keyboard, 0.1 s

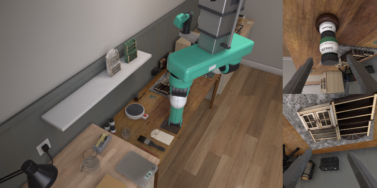R 253 1231 1743, -23 87 43, -83 5 -55, 80. L 301 1279 1427, 15 69 70, -98 0 20, 76. Base. Camera 1395, 0 65 76, 100 0 0

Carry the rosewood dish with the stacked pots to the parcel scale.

L> f5 z4
